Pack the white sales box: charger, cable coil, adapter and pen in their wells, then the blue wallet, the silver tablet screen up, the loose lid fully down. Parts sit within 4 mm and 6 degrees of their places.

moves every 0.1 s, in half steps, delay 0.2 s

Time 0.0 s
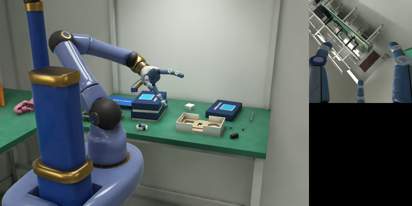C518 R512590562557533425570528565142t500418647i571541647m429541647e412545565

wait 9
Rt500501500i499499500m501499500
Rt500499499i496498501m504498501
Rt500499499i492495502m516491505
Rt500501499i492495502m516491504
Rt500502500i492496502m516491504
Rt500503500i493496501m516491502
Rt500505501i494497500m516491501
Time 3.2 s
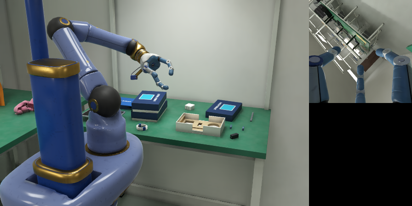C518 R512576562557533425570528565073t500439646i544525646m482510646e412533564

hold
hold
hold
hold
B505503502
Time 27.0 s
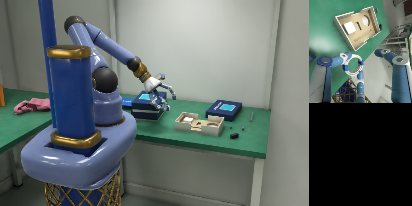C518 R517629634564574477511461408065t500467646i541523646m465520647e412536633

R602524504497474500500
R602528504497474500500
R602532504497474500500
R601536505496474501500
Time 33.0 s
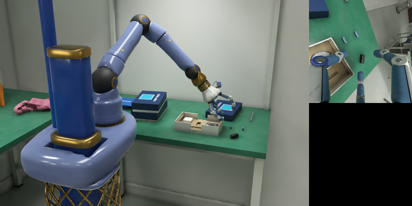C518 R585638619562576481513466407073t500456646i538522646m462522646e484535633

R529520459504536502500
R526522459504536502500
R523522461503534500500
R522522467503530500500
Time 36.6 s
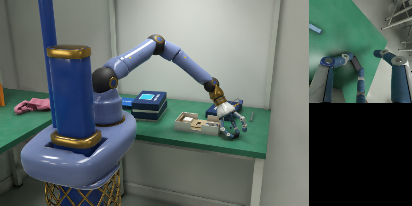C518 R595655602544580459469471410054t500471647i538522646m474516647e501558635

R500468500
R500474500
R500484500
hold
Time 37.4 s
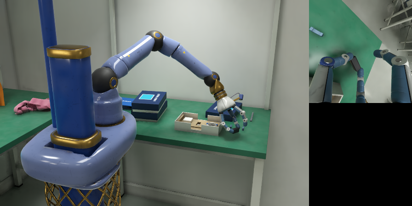C518 R595648602544580459469471410054t500471647i538522646m473516647e499554635

R458456538507482502500
R449448548508478504500
R441454554508474504500
R436468558509472505500
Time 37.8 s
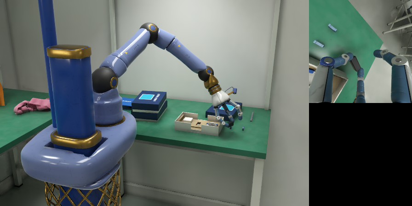C518 R589641609548582467479474406054t500471647i538522646m473516647e493545634

R434494562509472505500
R434518565509470505500
R435532563511470507500
R437536562509472508500
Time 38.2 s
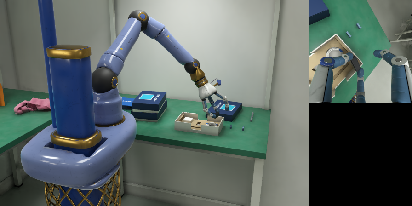C518 R574637623551585483501480402054t500471647i538522646m473516647e482531630

R444534554508476507500
R453534547508478507500
R472530529507486505500
R490524510
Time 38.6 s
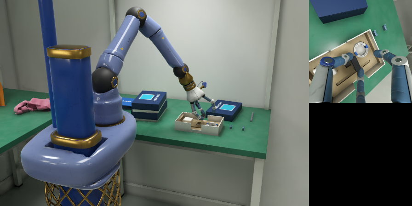C518 R560646637548588500524487404054t500471647i538522646m473516647e480527627

R497514502
R500506500
hold
hold
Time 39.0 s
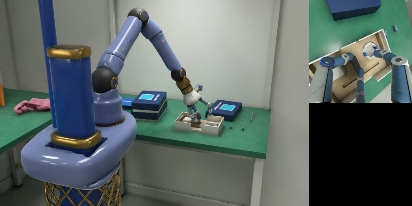C518 R559650639547588502526489404054t500471647i538522646m473516647e482528627

R500498500500498500500
hold
hold
R500500500
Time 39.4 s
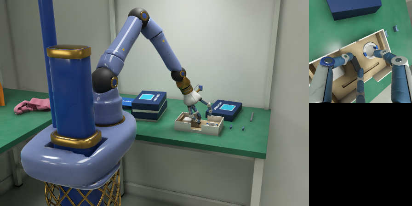C518 R559649639547588503526489404054t500471647i538522646m473516647e482528627

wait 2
R499506498500500497500
R499512496502500493500
R498512494
R499508493500500497500
R503504495
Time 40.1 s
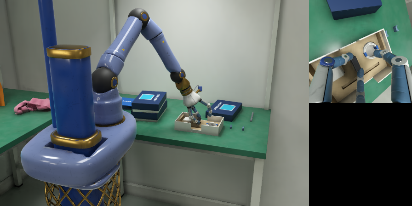C518 R559651638550587503526489404054t500471647i538522646m473516647e482529628

R503502495
R499502496495500497500
R497502500488500491500t500501500m504499499
R495502504485500487500t500503500m507499498
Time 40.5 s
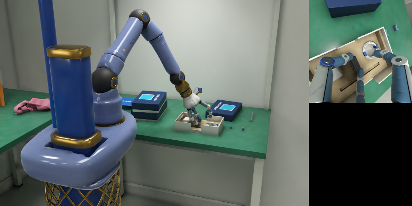C518 R559652637550586503526489404054t500471647i538522646m472515647e483530628

R497502505483502485500t500505499m509498497
R497502505483502485500t500507499m511495497
R497500505486500485500t500509498m511492496
R497504505490500490500t500510497m510489496
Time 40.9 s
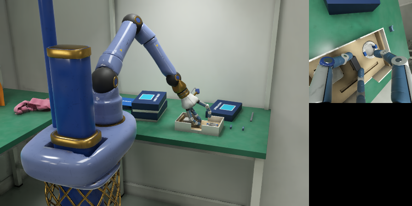C518 R558653638557582495524477406055t500469647i538522646m474517647e472536639

R498508504
hold
Rt500501499m498494500
R500502500m497490500
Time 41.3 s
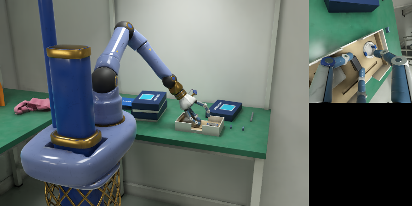C518 R558653639562577489522468408053t500471647i538522646m477518647e464544647

Rm498487499
Rt500502499m502485497
Rt500503499m504484496
Rt500498499m496492498
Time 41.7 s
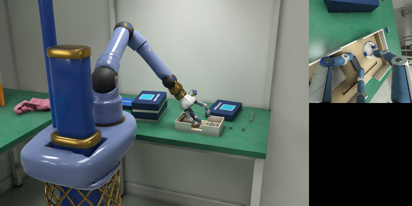C518 R558653639563577488522468408055t500470647i538522646m473517647e463544647

R500502503t500495499m492496499
Rt500493499m488500499
Rt500492500m487503500
Rt500493502m485506502
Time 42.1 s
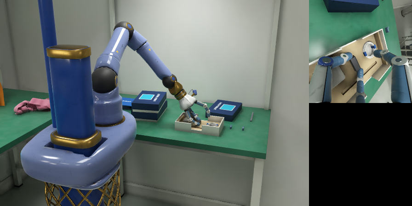C518 R558653639563577488522468408057t500468646i538522646m472515646e463544647

Rt500496503m488507502
R500504500500500500500
hold
hold
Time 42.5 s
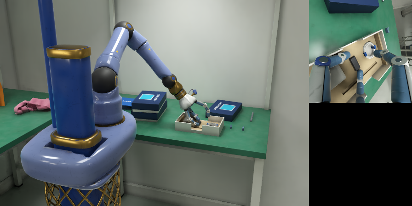C518 R558653639563577489523468408063t500464646i538522646m467518646e463544647

hold
R500488497
R500470497
R500454500t500504499m508497501
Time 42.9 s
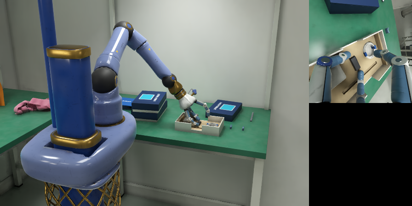C518 R558653639563577489523468408066t500463648i538522646m464521647e463544647

R498448501t500504499m510496500
R500456500t500503499
R500472500t500500499m503498499
R500486500
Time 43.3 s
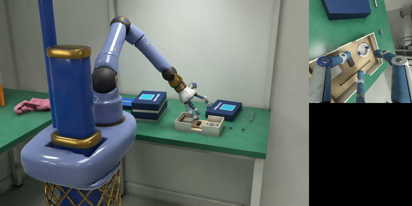C518 R558642639563577489523468408064t500465647i538522646m466520648e460538644

hold
hold
hold
B501497500
B503489500
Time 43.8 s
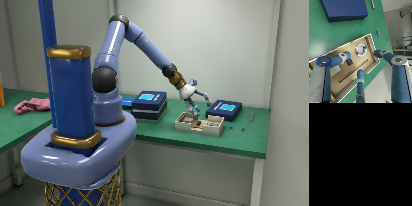C518 R558640639563577488522468408062t500464647i538522646m468519647e459535642

B505479500
R504502499 B507468500
B509458500
B511450500
